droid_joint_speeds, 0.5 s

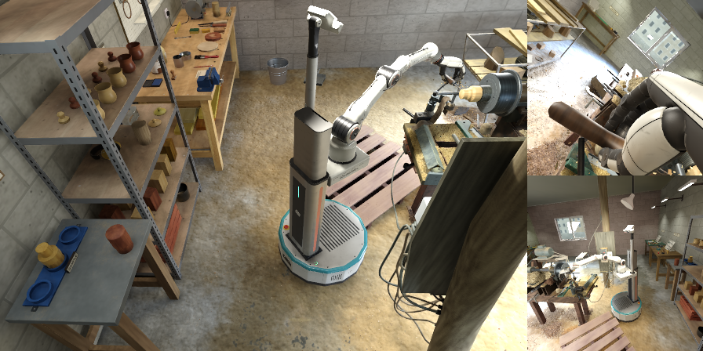R joints -9 55 42 -63 54 44, 966 18 273, 26 -24 -94, 85 -42 33, 26, tips 21 38 177, 30 86 178, 6 85 177, -18 81 172, -39 84 155. Torso joints 574. Base. Camera -969 -939 1387, 34 60 -72, 84 -53 -5

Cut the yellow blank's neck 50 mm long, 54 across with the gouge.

[0.00, 0.00, 0.01, 0.00, 0.00, 0.00, 0.92, 0.000, 0.000, 0.000, 0.000, 0.000, 0.000, 0.000, 0.000, 0.000, 0.000, 0.000, 0.000, 0.000, 0.000, 0.000, 0.000, 0.000, 0.000, 0.000]
